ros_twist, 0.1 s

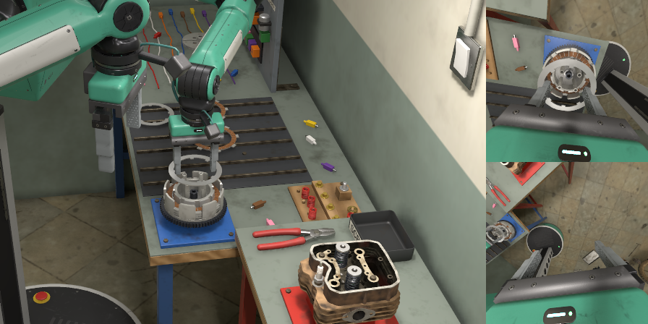R 394 -425 502, 0 0 -100, 0 -100 0, 110. L 392 49 142, 0 0 -100, -91 -41 0, 66. Base. Camera 728 -1354 1138, -14 82 -56, 98 20 5

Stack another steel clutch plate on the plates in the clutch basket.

right_twist: {linear: {x: 0.000, y: 0.000, z: 0.000}, angular: {x: 0.00, y: 0.00, z: 0.00}}
right_gripper: {position: 0.110}
left_twist: {linear: {x: -0.003, y: -0.023, z: -0.022}, angular: {x: 0.00, y: 0.00, z: 0.00}}
left_gripper: {position: 0.069}
cmd_vel: {linear: {x: 0.000, y: 0.000}, angular: {z: 0.00}}
